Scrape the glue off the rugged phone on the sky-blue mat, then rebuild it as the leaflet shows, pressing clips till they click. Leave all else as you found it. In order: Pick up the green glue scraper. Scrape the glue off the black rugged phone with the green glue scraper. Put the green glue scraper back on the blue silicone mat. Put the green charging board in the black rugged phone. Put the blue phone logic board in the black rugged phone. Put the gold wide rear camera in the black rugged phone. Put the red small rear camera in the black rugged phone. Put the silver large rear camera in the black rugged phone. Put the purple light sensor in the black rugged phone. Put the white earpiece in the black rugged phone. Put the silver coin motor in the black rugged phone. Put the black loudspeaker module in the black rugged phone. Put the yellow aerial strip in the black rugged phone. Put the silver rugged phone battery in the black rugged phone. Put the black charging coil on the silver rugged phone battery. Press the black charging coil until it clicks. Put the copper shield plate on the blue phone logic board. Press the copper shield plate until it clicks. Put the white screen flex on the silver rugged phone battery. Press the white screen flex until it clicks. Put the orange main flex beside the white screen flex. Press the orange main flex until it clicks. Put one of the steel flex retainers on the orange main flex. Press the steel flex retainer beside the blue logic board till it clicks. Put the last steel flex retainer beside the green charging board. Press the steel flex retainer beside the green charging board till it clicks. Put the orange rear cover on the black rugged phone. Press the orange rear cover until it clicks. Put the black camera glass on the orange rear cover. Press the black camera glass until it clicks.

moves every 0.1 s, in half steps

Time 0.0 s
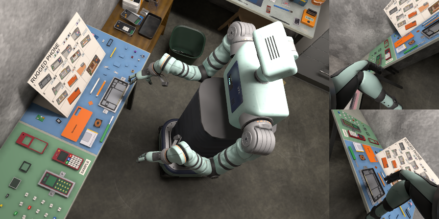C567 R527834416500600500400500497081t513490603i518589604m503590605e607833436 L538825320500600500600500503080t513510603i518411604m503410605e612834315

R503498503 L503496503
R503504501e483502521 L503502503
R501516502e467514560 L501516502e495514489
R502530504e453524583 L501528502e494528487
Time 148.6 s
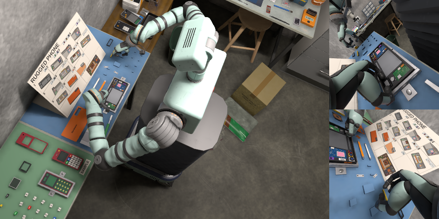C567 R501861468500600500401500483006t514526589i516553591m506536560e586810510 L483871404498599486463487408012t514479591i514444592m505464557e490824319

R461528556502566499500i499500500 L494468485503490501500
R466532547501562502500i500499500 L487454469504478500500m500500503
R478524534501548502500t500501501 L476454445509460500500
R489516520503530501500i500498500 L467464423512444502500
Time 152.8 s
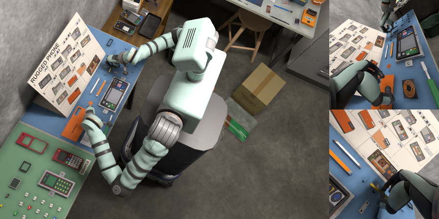C567 R490868455493600503408493539000t514531590i516544592m506536558e576833488 L470860378500600500529500404014t514479591i514442592m505464562e509824291

R498498394506500513500e474536430
R498498394504500514500e476532425
R500498393502500510500e477528423 L503496501
R500498400503500507500e476520425
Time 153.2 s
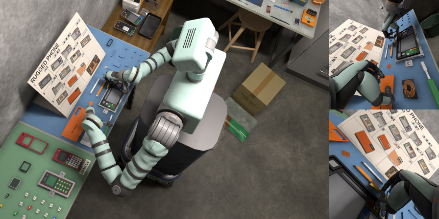C567 R489868432485599507409483539000t514531590i516544592m506536558e570840471 L470860378500600500529500404014t514479591i514442592m505464562e509824291

R499498413503500507500
R500498439
R502500464 L503498501
R502500484499498503500
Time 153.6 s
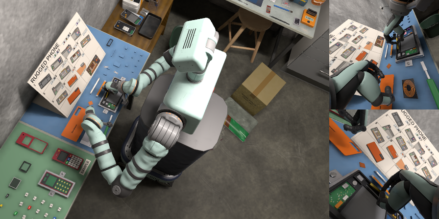C567 R488869417482598508410480539000t514531590i516544592m506536558e567843460 L470860378500600500529500404014t514479591i514442592m505464562e509824292

hold
R501496502500500500500
hold
hold
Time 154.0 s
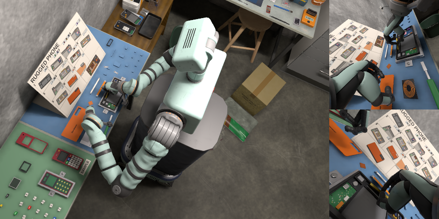C567 R488869417481598508410479539000t514531590i516544592m506536558e567843459 L470860378500600500529500404014t514479591i514442592m505464562e509824292

hold
R503498501
hold
R503498503
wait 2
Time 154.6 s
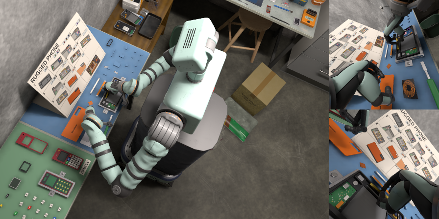C567 R488869417481598508410479539000t514531590i516544592m506536558e567843460 L470860378500600500529500404014t514479591i514442592m505464562e509824291

hold
R503500501494506502500
R501502502490510502500
R501504502490512502500
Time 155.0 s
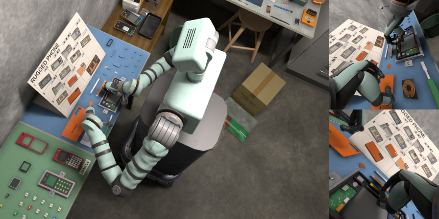C567 R488869417481598505412480543000t514531590i516544592m506536558e568843459 L470860378500600500529500404014t514479591i514442592m505464562e509824291

R503506501493510503500
R503506501496506502500
R500502500498502501500
R500500500
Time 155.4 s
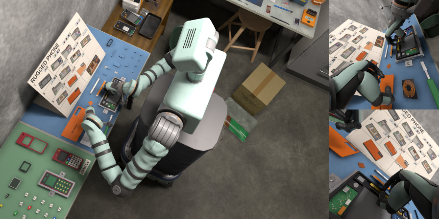C567 R487871417480598503414481548000t514531590i516544592m506536558e569844458 L470860378500600500529500404014t514479591i514442592m505464562e509824291

R503498501
hold
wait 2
Lt500502503i499497505m500500504
Lt500510510i499487511m499495519
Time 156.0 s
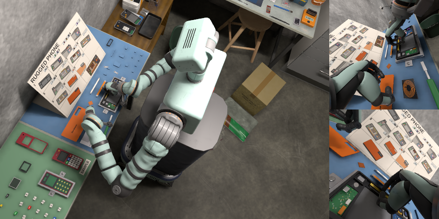C567 R488871417480598503414481548000t514531590i516544592m506536558e569844458 L470860378500600500529500404015t514480591i514441593m505464563e509824291

Lt500521513i502476512m498476537
Lt500525509i503477507m498456536
Lt499521503i504484501m499454522
Lm500471505
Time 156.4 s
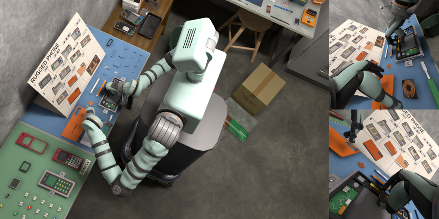C567 R488871417480598503414481548000t514531590i516544592m506536558e569844458 L470860378500600500529500404079t514508604i517413605m503420606e509824291

Lt499505499m500485500
hold
hold
Rt501502499i500498499 L500496491500510500500
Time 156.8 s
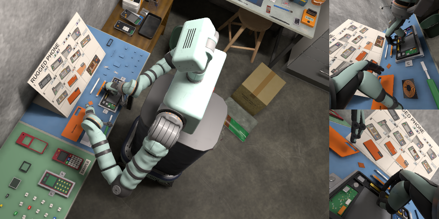C567 R488871417480598503414481548000t514531590i516544592m506536558e569844458 L470860378500600500528500404080t513510603i517411604m503411605e509824291

Rt500501500i500499500 L499498477500524500500
Rt500499500i500501500 L497504453500542500500
R503496501t500498500i500502500 L493510433500558500500
R503490501t500497500i500503500 L492520425500564500500
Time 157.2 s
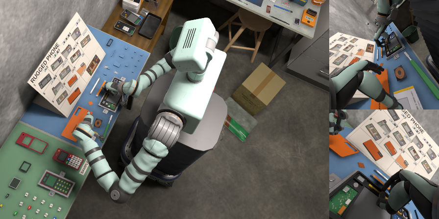C567 R488871417480598503414481548000t514530591i516546592m506536558e569844458 L469862366499600500493500400080t513511603i517411604m503411605e507816285

R502482504500498500500t500496500i499507500m500500502 L491526428502562499500
R506468515499492498500t500498500m500500503e498496520 L492522447502548499500
R513456529500484496500m499500503e501492543 L497514468500532500500
R523456553499472494500m499500502e510482578 L502504488498516501500
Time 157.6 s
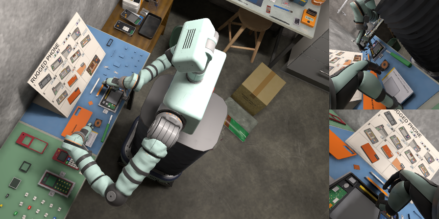C567 R489864422482598501410483540005t514527591i515552592m505536561e569843462 L467867356500600501463501407080t513511603i517411604m503411605e503810282

R530464574500458491500e518464617 L504498498
R535478587502444488500m500500501e522436647
R538490593503436486500e527406658
R539496596504434485500e529382649
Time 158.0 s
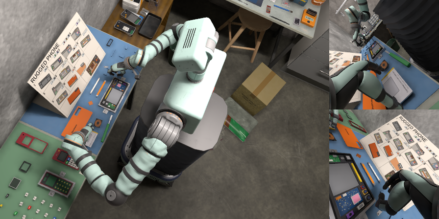C567 R497860440491600497400491498005t514527591i515552592m505536562e575830492 L467867356500600501462501407080t513511603i517411604m503411605e503809282

R539496596505436487500 L502498499
R535496587506444489500
R529496577505454491500
R522496556504468494500
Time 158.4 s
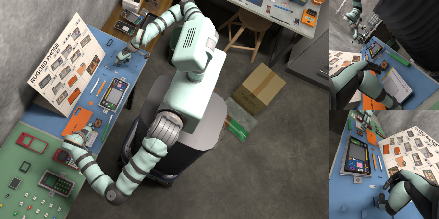C567 R505860458499600500408499460005t514527591i515552592m505536562e582805513 L467867356500600501462501407080t513511603i517411604m503411605e503809282

R513496536503482497500
R507498517501492497500
hold
hold
hold
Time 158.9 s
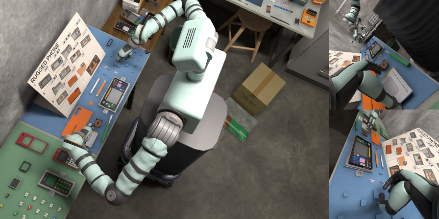C567 R506860461501600500411501455005t514527591i515552592m505536562e583799515 L467867356500600501462501407080t513511603i517411604m503411605e503809282

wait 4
L504500498
L506502499
L508506499
L508510499
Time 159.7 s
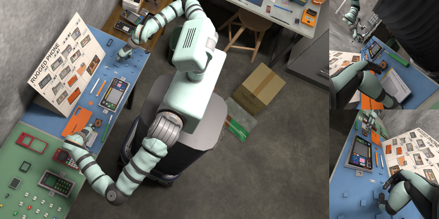C567 R506860461501600500411501455005t514527591i515552592m505536562e583800515 L468868356500600501462501407080t513511603i517411604m503411605e504810282

L506512498
L504510498
L503506501
L503504501
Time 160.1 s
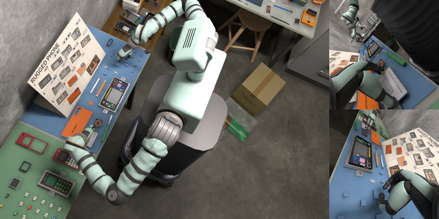C567 R506860461501600500411501455005t514527591i515552592m505536562e583800515 L468871355500600501462501407080t513511603i517411604m503411605e505811283

hold
hold
hold
Li501501501m500505501
Lt501494502i501505502
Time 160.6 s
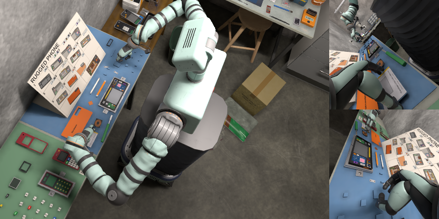C567 R506860461501600500411501455005t514527591i515552592m505536562e583800515 L469871355500600501462501407080t513510603i518412605m503413606e505811283

Lt501493502i501504502m500505501
Li500501500m500505500
Li500498499m500505500
Lt501496501m500505500
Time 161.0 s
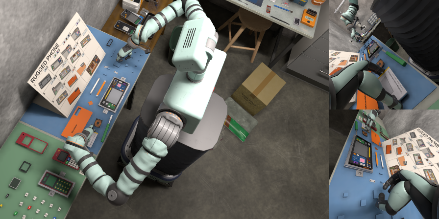C567 R506860461501600500411501455005t514527591i515552592m505536562e583800515 L468871355500600501462501407078t514507604i518416606m503417606e505811283

Lt502495501m500505500
Lt501495501
hold
Lt499495501
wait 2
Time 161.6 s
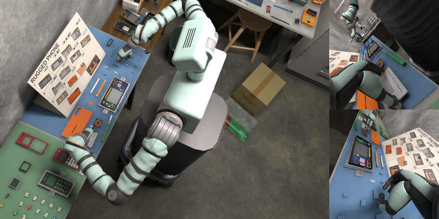C567 R506860461501600500411501455005t514527591i515552592m505536562e583800515 L468871355500600501462501407077t515507604i518416606m503418606e505811283

L502488499
L503480503
L509474516i500499500
L516472532
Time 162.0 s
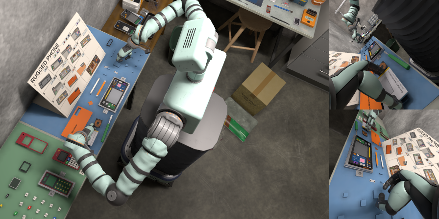C567 R506860461501600500411501455005t514527591i515552592m505536562e583800515 L470867358500600500462500407077t515506604i518415606m503417606e504810282

L529480557501502502500i500498499
L540490578
L546494591502500504500
L548496597502500506500
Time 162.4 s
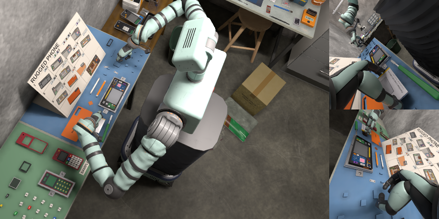C567 R506860461501600500411501455005t514527591i515552592m505536562e583800515 L477866372498600501462500408077t515506604i518416606m503417606e501815289

L548496597502502506500
L548496597504502505500
L550496596504500505500
L550496596502500506500
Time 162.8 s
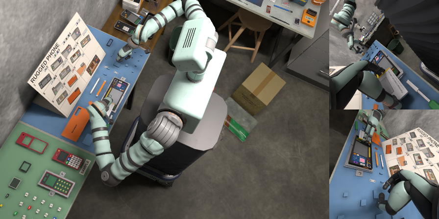C567 R506860461501600500411501455005t514527591i515552592m505536562e583800515 L489866397494600502461500408077t515506604i518416606m503418606e498824303

L545496589
L540496578503500503500
L530496555
R501496497 L519496533
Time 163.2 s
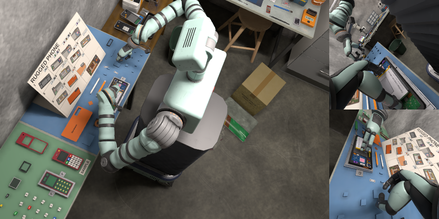C567 R506860461501600500411501455005t514527591i515552592m505536562e583800515 L496866412492600503461500408077t515506604i518416606m503417606e497830317

L508496514
hold
L501498497
hold
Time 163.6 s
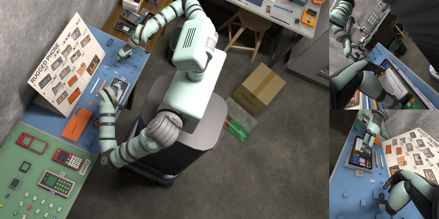C567 R506860461501600500411501455005t514527591i515552592m505536562e583799515 L497866413492600504461500408077t515506604i518416606m503418606e497830319

hold
hold
L500500500498504494500
L500502500497504488500
L500506500499504487500
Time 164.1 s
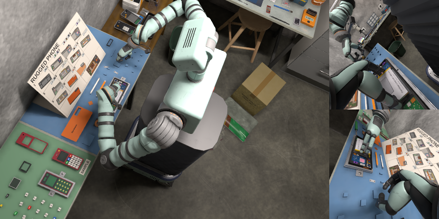C567 R506860461501600500411501455005t514527591i515552592m505536562e583800515 L497866413495600503459501409077t515506604i518416606m503417606e496830320

L500510500498504490500
L499508498498502494500
L501506497
hold
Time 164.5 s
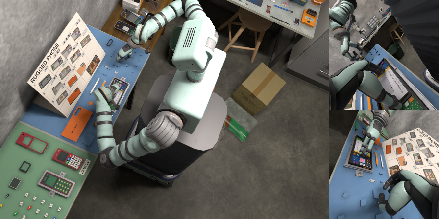C567 R506860461501600500411501455005t514527591i515552592m505536562e583800515 L497869413502600501458502409077t515506604i518416606m503418606e496830321

hold
hold
L502494499
L502492499500498500500
L501496497
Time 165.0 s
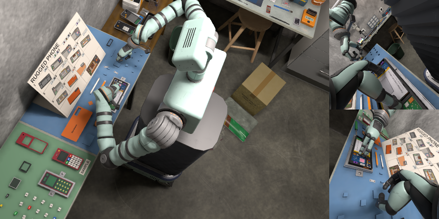C567 R506860461501600500411501455005t514527591i515552592m505536562e583800515 L497869413501600501458502409077t515506604i518416606m503418606e496830321

L501500497
L501500497
hold
hold
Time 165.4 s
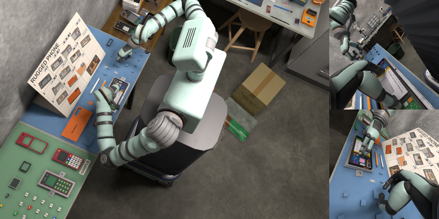C567 R506860461501600500411501455005t514527591i515552592m505536562e583800515 L497869413501600501458502409077t515506604i518416606m503418606e497830321

L502498499t500496501i500501500m500503500
Lt500499500i500500501m500501500
Lt500501500i500499500m500499500
Lt500501500i500498499m500498500
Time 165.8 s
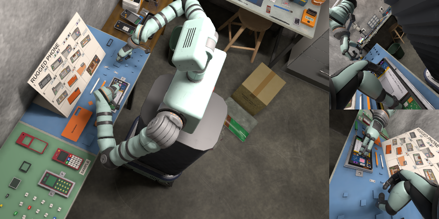C567 R506860461501600500411501455005t514527591i515552592m505536562e583800515 L497869413501600501458502409079t515508604i518416606m503417606e497831321

Lt500501500m500498500
Lt500502499m500497500
Li500497499m500498500
Lt500501500
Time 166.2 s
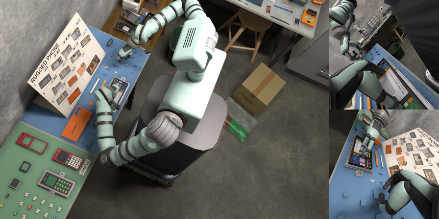C567 R506860461501600500411501455005t514527591i515552592m505536562e583800515 L497869413501600501458502409080t515509604i518417606m503414606e497830321

L501496497i500496499
L501490497
L501482497m500499500
L493470490500496500500t499500500i500498499m500498500
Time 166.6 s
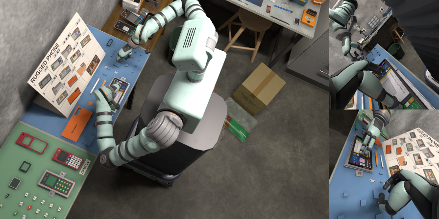C567 R506860461501600500411501455005t514527591i515552592m505536562e583800515 L497867413501600501458502409080t515510604i518414605m503414606e496830321

L486462478500488500500t498500500
L474464459500480500500m501498499
L460472443500470500500i500497499
L450484430500460500500
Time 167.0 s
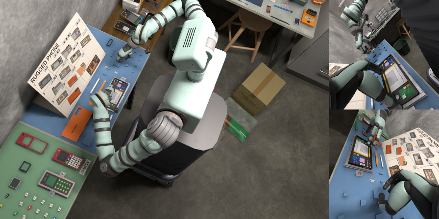C567 R506860461501600500411501455005t514527591i515552592m505536562e583799515 L489860403501600502477502403080t513510604i518415606m503412605e497828312

L446494421498452501500
L444496420498448501500i500497499
L445498424498450501500
L450500430496458502500
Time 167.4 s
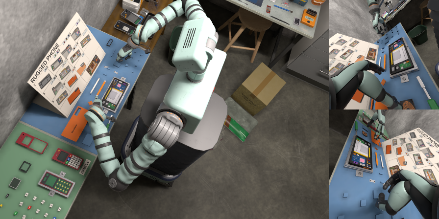C567 R506860461501600500411501455005t514527591i515552592m505536562e583799515 L477860386501600501513501401080t513510604i518413605m504411605e506827298

L457498440496466502500
L470498456498478501500
L482498473501486502500
L493498488
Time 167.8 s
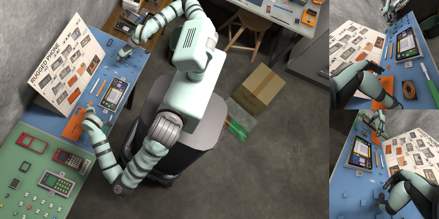C567 R506860461501600500411501455005t514527591i515552592m505536562e583800515 L470860378500600501529501404080t513510604i518413605m504411605e510826292

R502498499
L502498499
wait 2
Li499498499m500506500
Li498498499m500527495
Li496498499m501546477
